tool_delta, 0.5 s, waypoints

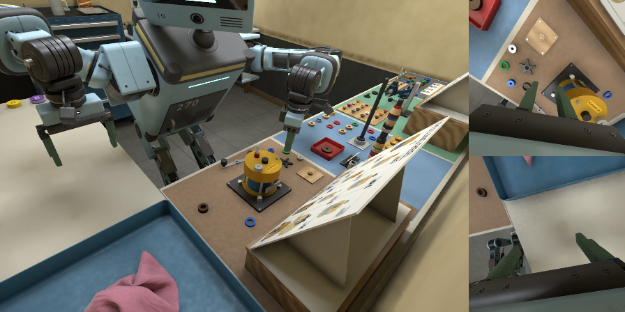R -319 367 475, 0 100 0, -75 0 -66, 110. L 203 447 665, 0 100 0, -35 0 -94, 35. Base. Camera 577, 4 61 79, 100 -6 0

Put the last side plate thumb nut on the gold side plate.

R500500500500500500500 L534416549500500386500 B500500500
